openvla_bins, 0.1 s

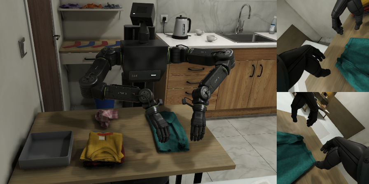R 109 207 1115, 4 94 33, 57 25 -78, 36, tips 13 15 105, 17 63 105, 3 63 106, -10 64 102, -24 65 91. L 253 204 1129, -6 95 31, 25 -29 92, 36, tips 12 -15 105, 18 -63 106, 3 -63 106, -11 -64 102, -23 -66 92. Base. Camera 1489, 2 -91 -42

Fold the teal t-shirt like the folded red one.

131 135 131 131 129 130 114 128 128 128 128 128 128 128 128 128 128 128 128 128 128 128 125 135 132 131 127 126 113 128 128 128 128 128 128 128 128 128 128 128 128 128 128 128 128 128 128
